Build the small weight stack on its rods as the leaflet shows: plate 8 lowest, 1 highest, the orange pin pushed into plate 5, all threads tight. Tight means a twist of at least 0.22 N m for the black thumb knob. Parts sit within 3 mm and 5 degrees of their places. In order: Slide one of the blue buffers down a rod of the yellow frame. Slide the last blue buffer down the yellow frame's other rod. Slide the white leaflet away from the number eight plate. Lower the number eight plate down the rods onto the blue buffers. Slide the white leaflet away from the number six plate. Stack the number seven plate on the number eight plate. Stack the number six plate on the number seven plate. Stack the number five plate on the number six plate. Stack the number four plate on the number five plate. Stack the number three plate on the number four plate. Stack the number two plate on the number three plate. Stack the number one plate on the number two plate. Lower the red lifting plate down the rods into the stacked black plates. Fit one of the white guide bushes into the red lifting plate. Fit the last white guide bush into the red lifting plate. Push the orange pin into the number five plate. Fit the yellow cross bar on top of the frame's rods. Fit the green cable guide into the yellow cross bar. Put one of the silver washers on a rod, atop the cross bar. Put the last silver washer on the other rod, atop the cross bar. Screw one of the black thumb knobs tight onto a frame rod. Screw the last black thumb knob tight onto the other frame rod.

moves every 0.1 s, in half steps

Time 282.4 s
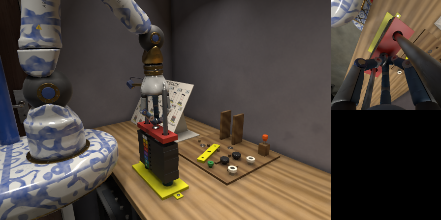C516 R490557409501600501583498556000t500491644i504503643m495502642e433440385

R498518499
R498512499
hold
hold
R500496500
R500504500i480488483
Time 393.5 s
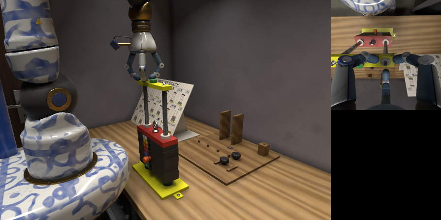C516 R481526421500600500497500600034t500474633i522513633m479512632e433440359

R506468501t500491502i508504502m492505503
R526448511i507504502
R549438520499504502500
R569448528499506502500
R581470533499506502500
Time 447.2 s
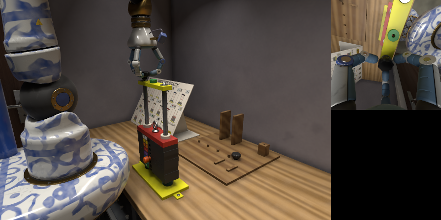C516 R481523421500600500404500471038t500473632i523513632m477513633e434440357

hold
hold
R500498500500504500500t500503500i498499500m503499500
R500498500500506500500t500505500i496498500m505498500
R500500500500508500500t500505500
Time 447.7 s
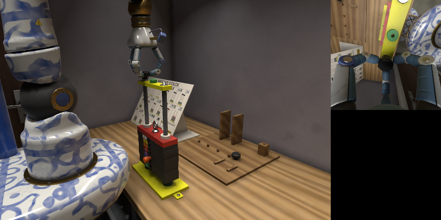C516 R481522420500600500403500474032t500476633i521512632m480512633e434440357

R500500500500514500500t500499500i496498500m504497500
R498500499500532500500t500499499i499500499m501499499
R499500497500550500500t500505497i492495495m508495495
R501500498500570500500t500512493i486492490m514491489
R502500501500586500500t500512494m515490490
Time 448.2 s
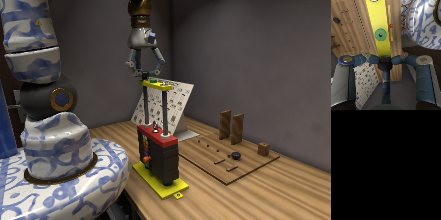C516 R481523420500600500402500519028t500477632i518511631m482512632e433440357

R501498498502600501500t500512494i486492491m515489489
R501498498502608501500t500513493i484490489m517488487
R501498498500614500500t500514492m518487486
R501498498500614500500
R501498498502612501500
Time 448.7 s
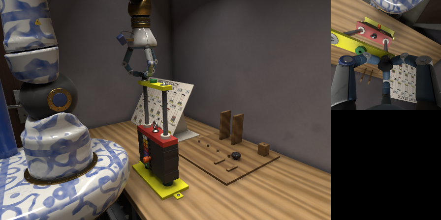C516 R481523421501600500464500593027t500477631i518511631m482512632e432440358

R499498497502614501500
R499498497499612502500
R499498497499614502500
R499498497502612501500
R499498497502614501500m517486486
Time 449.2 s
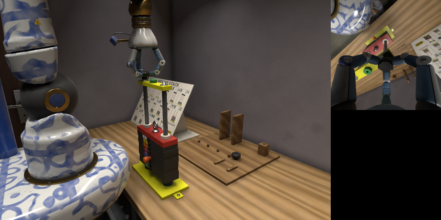C516 R481523421500600500563500577027t500478631i518511631m483512632e432440359

R498498496500614500500
R497498498500612500500
R497498498500612500500
R497498498500614500500
R497498498500614500500
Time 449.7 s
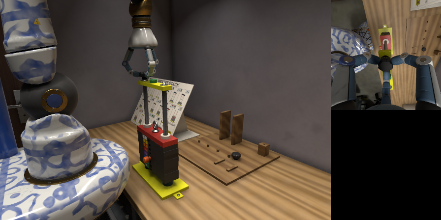C516 R481523420500600500599500484027t500478631i518511631m483512632e431440360

R497498498502614501500i483489488m516485486
R498498499500614500500
R497498501500614500500
R497498501500614500500
R497498501500614500500
